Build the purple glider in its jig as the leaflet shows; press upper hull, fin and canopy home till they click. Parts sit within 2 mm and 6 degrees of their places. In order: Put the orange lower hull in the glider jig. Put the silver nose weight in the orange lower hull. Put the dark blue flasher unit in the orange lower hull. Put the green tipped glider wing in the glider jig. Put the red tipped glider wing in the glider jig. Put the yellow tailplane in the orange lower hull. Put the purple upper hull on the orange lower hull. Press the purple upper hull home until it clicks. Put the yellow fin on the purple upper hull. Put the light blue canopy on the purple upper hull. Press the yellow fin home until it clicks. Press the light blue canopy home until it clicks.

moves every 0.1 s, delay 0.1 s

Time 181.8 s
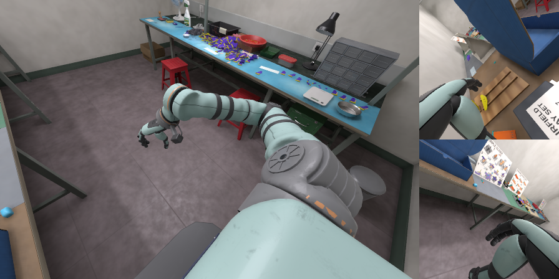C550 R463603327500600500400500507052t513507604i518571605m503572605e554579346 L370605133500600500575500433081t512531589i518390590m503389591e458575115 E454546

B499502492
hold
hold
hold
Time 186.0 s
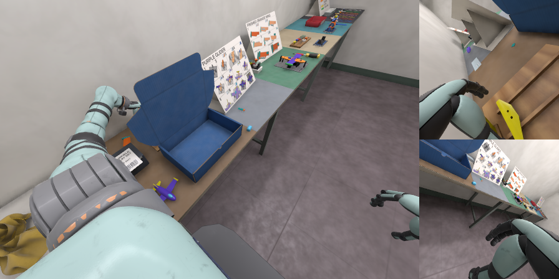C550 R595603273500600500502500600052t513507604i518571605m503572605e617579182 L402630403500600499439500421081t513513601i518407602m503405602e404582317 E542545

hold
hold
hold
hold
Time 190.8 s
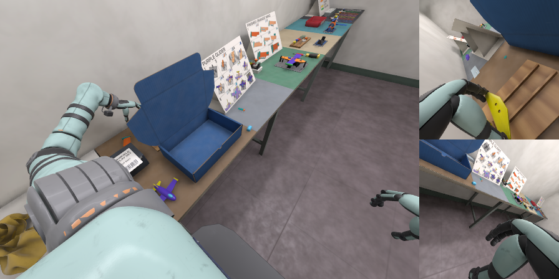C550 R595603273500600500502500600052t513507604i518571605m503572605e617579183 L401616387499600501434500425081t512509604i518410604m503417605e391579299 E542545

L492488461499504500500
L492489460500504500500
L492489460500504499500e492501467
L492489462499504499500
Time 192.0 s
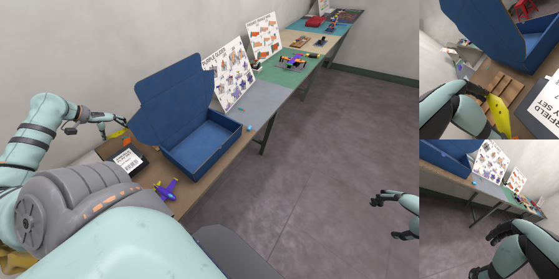C550 R595603273500600500502500600052t513507604i518571605m503572605e617579183 L395608356500600500427500432081t512511603i518412605m503417605e383576272 E542545

B502495515
B503492526
Lt502493502i499501500 B505489537
B507486546
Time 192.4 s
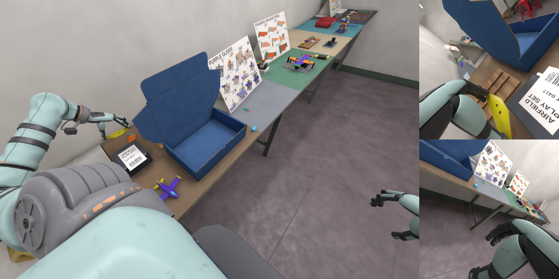C550 R596603273500600500502500600052t513507604i518571605m503572605e616579181 L395608356500600500427500432081t512510603i518412605m503417605e383576273 E542545

B508483555
B509481562
Lt499493502 B510479568
B511478573
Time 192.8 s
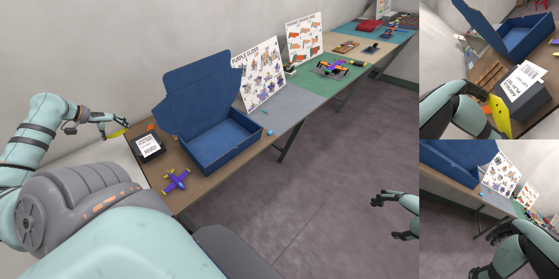C550 R595603273500600500502500600052t513507604i518571605m503572605e615579180 L395608356500600500427500432081t514510603i517412605m503417605e383576275 E542545

B511477576
B512476577
B512476577
B511477577
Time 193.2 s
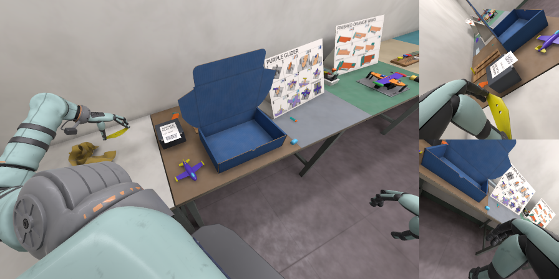C550 R595603274500600500502500600052t513507604i518571605m503572605e615579180 L395608356500600500427500432081t513510604i517412605m503417605e383576276 E542545

B511478574
B510479569
B509480563
B508482556
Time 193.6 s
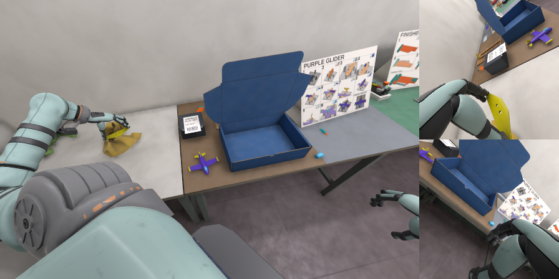C550 R595603274500600500502500600052t513507604i518571605m503572605e615579180 L395608356500600500427500432081t513510604i517412605m503417605e383576275 E542545

B507485547
B506489538
B504492528
B502495518
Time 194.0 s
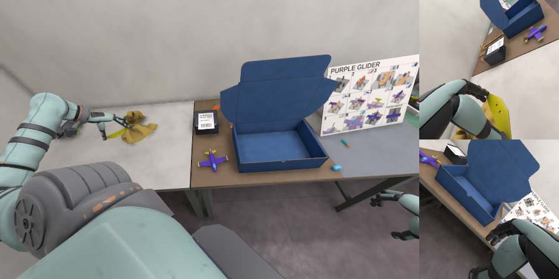C550 R595603274500600500502500600052t513507604i518571605m503572605e616579182 L395607356500600500427500432081t513509604i517412604m503417605e382576273 E542545

B501497507
Lt499493502i501501501 B501498501
B503496500
B506493501
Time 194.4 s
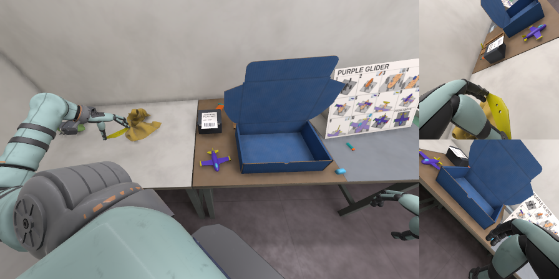C550 R595603273500600500502500600052t513507604i518571605m503572605e617579183 L395608356500600500427500432081t512509604i518411604m503417605e383576272 E542545

B509489501
Li500506502m500502500 B511486502
B513483502
B516480503
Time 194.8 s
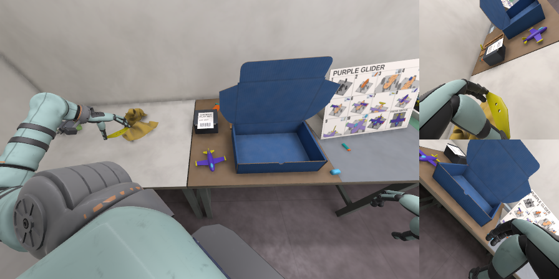C550 R596603273500600500502500600052t513507604i518571605m503572605e616579182 L395608356500600500427500432081t512507604i518409604m504418605e382576272 E542545

B518477503
Lt501495501i499506502 B520475504
B523472504
B525469504
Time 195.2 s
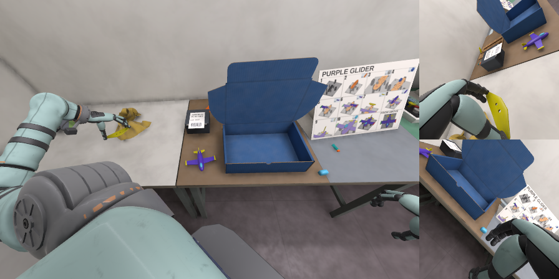C550 R596603273500600500502500600052t513507604i518571605m503572605e616579183 L395608356500600500427500432081t512507604i518410604m504419605e381576272 E542545

B527466505
B529464505
B531462505
B533459506
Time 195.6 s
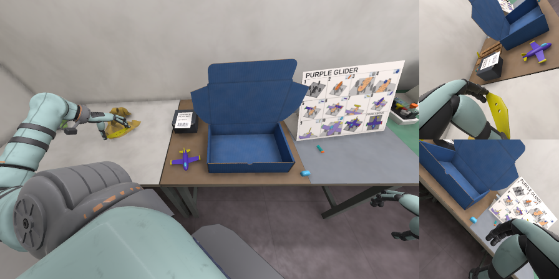C550 R595603273500600500502500600052t513507604i518571605m503572605e615579183 L395608356500600500427500432080t512507604i518410604m504419605e380576272 E542545

B534457506
B536455506
B538453507
B539451507
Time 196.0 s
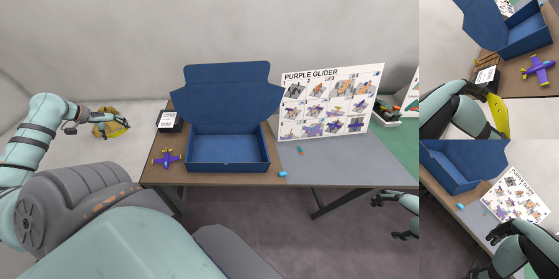C550 R595603273500600500502500600052t513507604i518571605m503572605e614579183 L395608356500600500427500432080t512507604i518410604m504419605e380576272 E542545

Lt502495502 B540450507
B542449507
B543447508
B544445508
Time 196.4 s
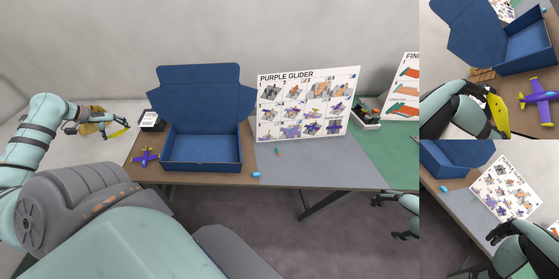C550 R595603274500600500502500600052t513507604i518571605m503572605e614579183 L395608356500600500427500432081t513508604i518410604m504419605e379576272 E542545

B544444508
B545444508
Lt499495501 B546443508
B547443508
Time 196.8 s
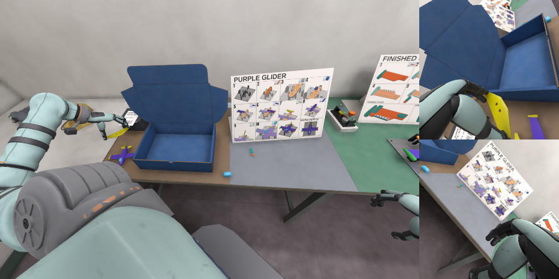C550 R595603274500600500502500600052t513507604i518571605m503572605e613579183 L395607356500600500427500432081t514508604i518410604m504419605e379576272 E542545

B547442508
B547442508
B547442509
B546442509
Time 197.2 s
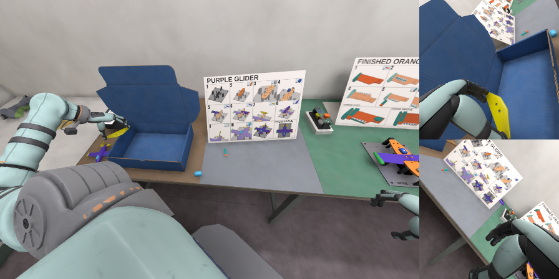C550 R595603273500600500502500600052t513507604i518571605m503572605e613579183 L395608356500600500427500432081t513508604i518410604m504419605e379576272 E542545

B546442508
B546443508
B546443508
B546443508
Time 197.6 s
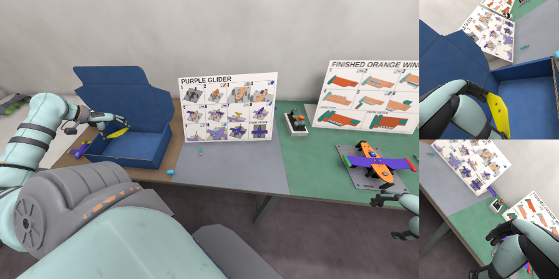C550 R595603274500600500502500600052t513507604i518571605m503572605e613579183 L395608356500600500427500432081t513508604i518410604m504419605e379576273 E542545

B545445508
B543446508
B542447507
B541449507
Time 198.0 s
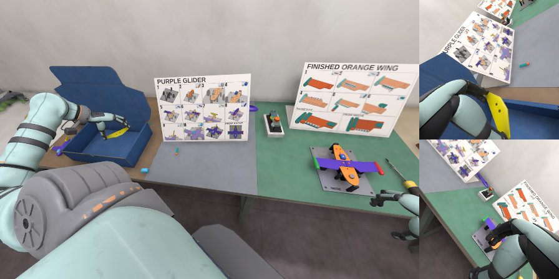C550 R595603273500600500502500600052t513507604i518571605m503572605e613579183 L395608356500600500427500432081t513508604i518410604m504419605e379576272 E542545

B540450507
B539451507
B538454507
B536456506
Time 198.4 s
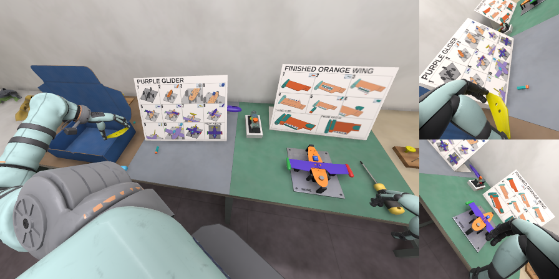C550 R595603274500600500502500600052t513507604i518571605m503572605e614579183 L395608356500600500427500432081t513508604i518410604m504419605e379576272 E542545

B534458506
B532460506
B530462505
B528464505
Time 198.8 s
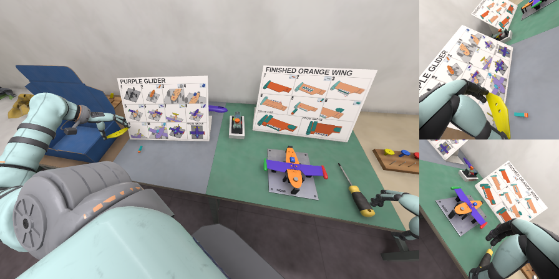C550 R595603273500600500502500600052t513507604i518571605m503572605e614579183 L395607356500600500427500432081t513508604i518410604m504419605e380576272 E542545

B527467505
B525470504
B522472504
B519475504
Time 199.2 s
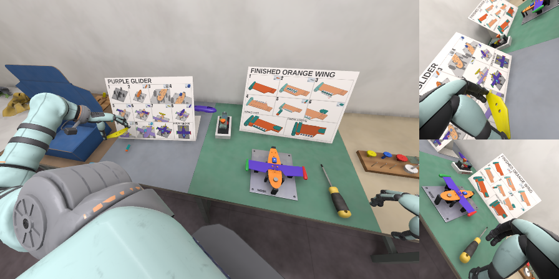C550 R595603273500600500502500600052t513507604i518571605m503572605e614579183 L395607356499600500427500432081t513508604i518410604m504419605e380576272 E542545

B517478503
B515481502
B513484502
B511487502
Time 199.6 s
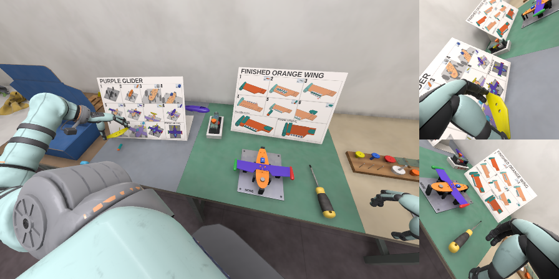C550 R595603273500600500502500600052t513507604i518571605m503572605e616579183 L395607356500600500427500432081t513508604i518410604m504419605e381576272 E542545

B508490502
B505493501
B503496500
hold
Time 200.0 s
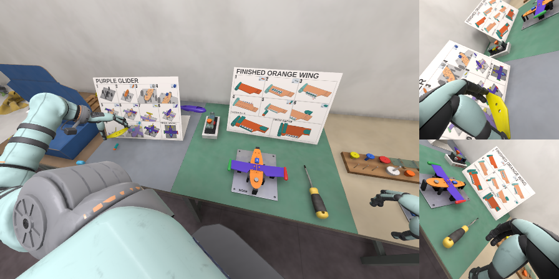C550 R595603273500600500502500600052t513507604i518571605m503572605e616579183 L395607356500600500427500432081t513508604i518410604m504419605e382576271 E542545

hold
hold
hold
hold
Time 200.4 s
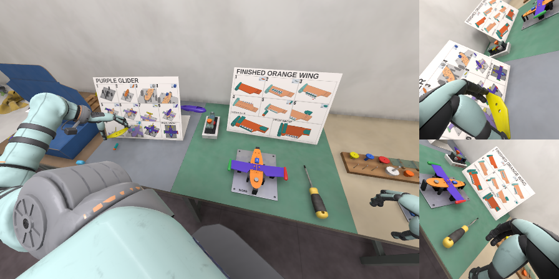C550 R595603273500600500502500600052t513507604i518571605m503572605e617579183 L395608356500600500427500432081t513508604i518410604m504419605e383576272 E542545

L514498497500502500500
L528499496500505500500
L539500496500507499500
L548501495500509499500
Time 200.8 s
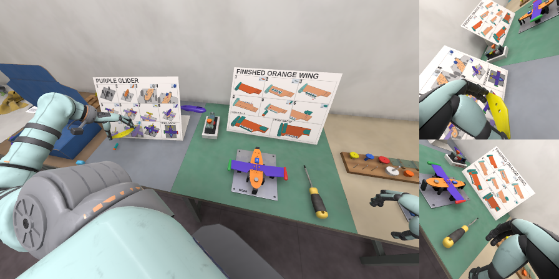C550 R595603274500600500502500600052t513507604i518571605m503572605e617579183 L403608356500600500423499436081t513508604i518410604m504419605e383577272 E542545

L552501494500509499500
L553501494501509499500
L553501495501510499500e505508515
L553500495500510499500e506507520
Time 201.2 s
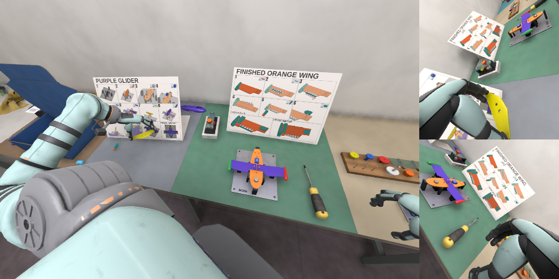C550 R595603273500600500502500600052t513507604i518571605m503572605e617579183 L426609354500600500415500447081t513508604i518410604m504419605e384578275 E542545

L553500494500509498500e507505522
L553501494500509498500e508504525
L553501494500510499500e510505529
L553500495500510499500
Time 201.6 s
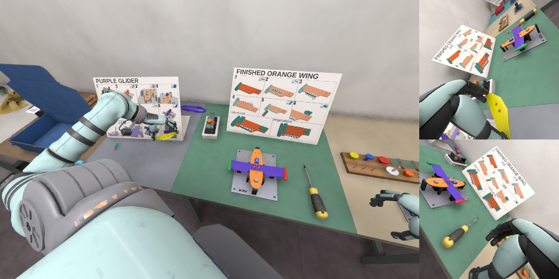C550 R595603274500600500502500600052t513507604i518571605m503572605e617579183 L449611352501600500409501459081t513508604i518410604m504419605e386581284 E542545

L553500495500510499500
L553501494500509498500
L553501494501509498500
L552500494501510499500e525505537
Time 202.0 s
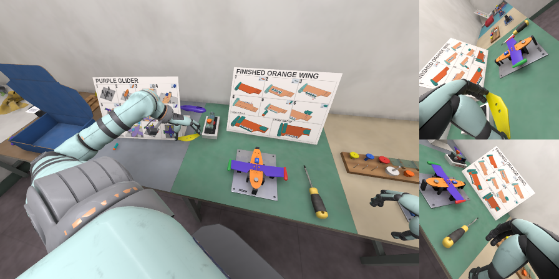C550 R595603273500600500502500600052t513507604i518571605m503572605e617579183 L472612350502600500404502473081t513508604i518410604m504419605e392581299 E542545

L552500495500510499500e530507537
L553501495500509499500e535508537
L553501495500509498500e538510534
L553500495500510498500e542512530
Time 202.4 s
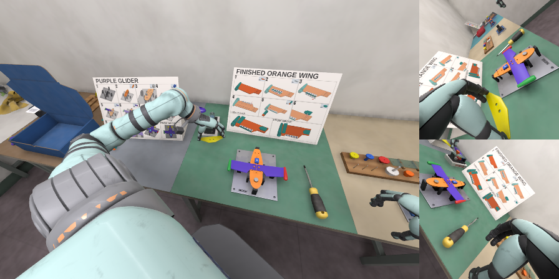C550 R595603273500600500502500600052t513507604i518571605m503572605e617579183 L496613349502600500401502487081t513508604i518410604m504419605e404583316 E542545

L553500495501510499500e547513527
L553500495501509499500e549514523
L553501495500509498500e551514519
L552502495500509498500e551512514
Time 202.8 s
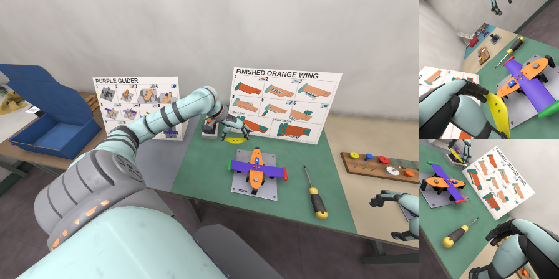C550 R595603273500600500502500600052t513507604i518571605m503572605e617579182 L519614347504600499400504502081t513508604i518410604m504419605e424589328 E542545

L546508495501508499500e547512508
L538514496501507499500e539514502
L525520497500505499500e527515496
L514523498
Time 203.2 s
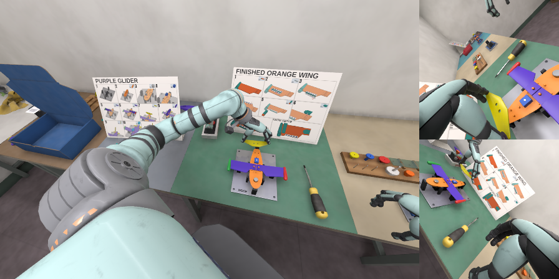C550 R595603273500600500502500600052t513507604i518571605m503572605e616579182 L537619345504600499401505514081t513508604i518410604m504419605e443594332 E542545

L506521499501501499500
L501518499t501495501i499507502
L499510499
L500502499500500500500
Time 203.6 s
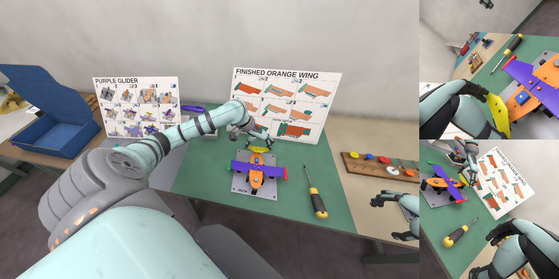C550 R595603273500600500502500600052t513507604i518571605m503572605e617579182 L540628345505600499401505515081t513508604i518411604m504419605e447599329 E542545

hold
hold
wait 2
L498498500
Lt500494502i500505502
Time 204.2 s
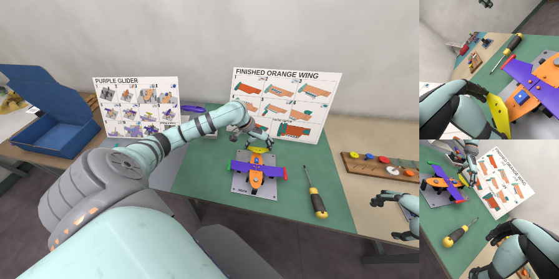C550 R595603273500600500502500600052t513507604i518571605m503572605e617579182 L540628345505600499401505515081t513508604i517411604m504419605e447599329 E542545

hold
L499499499
hold
hold
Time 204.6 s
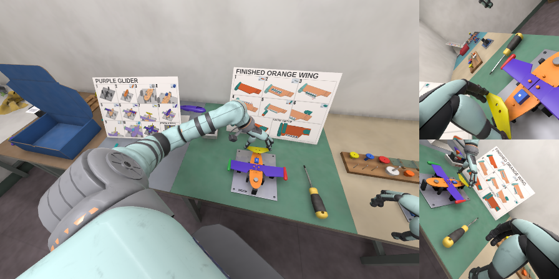C550 R595603273500600500502500600052t513507604i518571605m503572605e617579182 L540628345505600499401505515081t513508604i518411604m504419605e447599329 E542545

L499504499499500501500
L499509500497501501500
L499506500
hold
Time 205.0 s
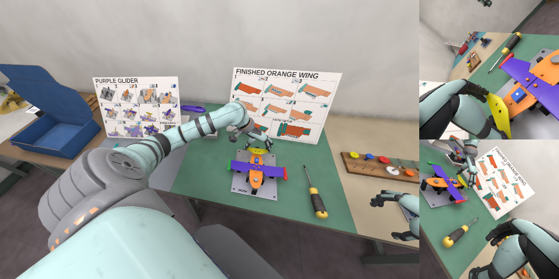C550 R595603273500600500502500600052t513507604i518571605m503572605e617579182 L539631345504600497401504516081t513508604i518411604m504419605e448600329 E542545

hold
hold
L499499499t499495501
L499501500500500501500
L500502500
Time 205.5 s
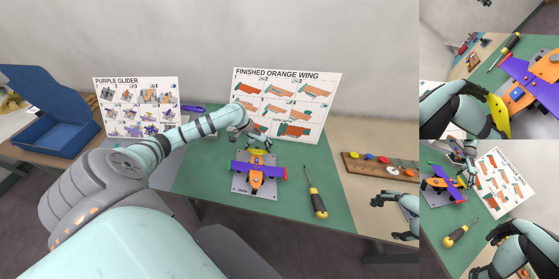C550 R595603273500600500502500600052t513507604i518571605m503572605e617579182 L539632345504600496401504516081t512508604i518411604m504419605e447600329 E542545

L500503500
L499503499
hold
hold
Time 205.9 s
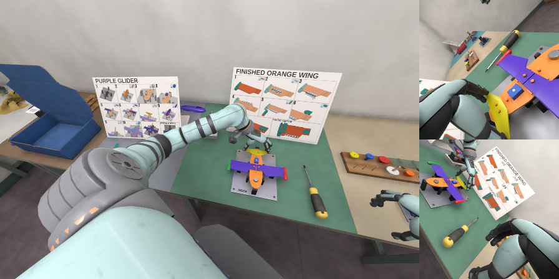C550 R595603273500600500502500600052t513507604i518571605m503572605e617579182 L539633346503600496401504516081t512508604i518411604m504419605e448600328 E542545

hold
Rt500496500i500505500m500505500 Lt500497501i500502501
Lt500501500i500499500
Lm500499500
Lt500501500i500498499m500498500
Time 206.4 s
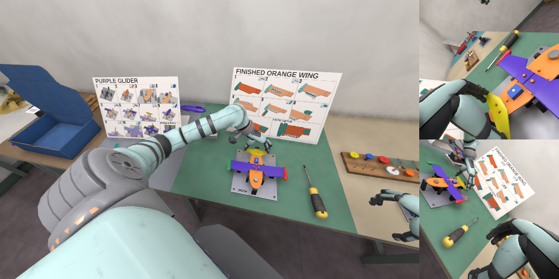C550 R595603273500600500502500600059t513504604i518575605m503576605e617579182 L539633345503600496401504516081t512510603i518410604m504419605e448600328 E542545

Lt500502500i500498499m500497500
Lt500502499i500497498m500496500
Lt501506497i500493496m500489498
Lt501505498i500495497
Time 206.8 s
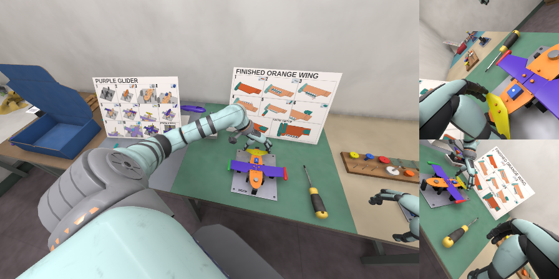C550 R595603273500600500502500600061t513503604i518576605m503576605e617579182 L539633345503600496401504516081t512511603i518408603m503415605e448600328 E542545

Li500498499
Lt500501500i500502502m500497499
R502499496500502500500 L499493500i500503502
R507499490501506501500 L499483500t500499500
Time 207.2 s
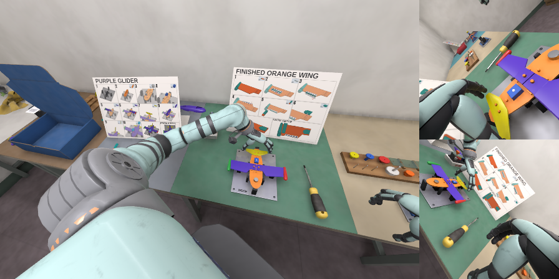C550 R595603273500600500503500600061t513503604i518576605m503576605e617579182 L539633345503600496401504516081t512516601i518404601m503406603e448600328 E542545

R513498483502510503500 L497474496
R518498477502514504500 L492469491500498500500
R521499474502516503500 L485467485501496501500e486488506
R522499473502516503500 L478466477501495502500e479487505
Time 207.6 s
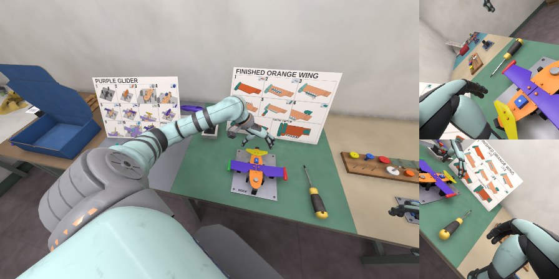C550 R601603265496600503520498598061t513503604i518576605m503576605e615577173 L537622343503600497401503514081t513514601i518407602m503406603e445596331 E542545

R521499474502516504500 L474468474501494502500
R521499474502517504500e488493471 L474469474501494502500
R522499474502517504500 L477473477500495501500
R522499474502516504500 L483480483500496501500
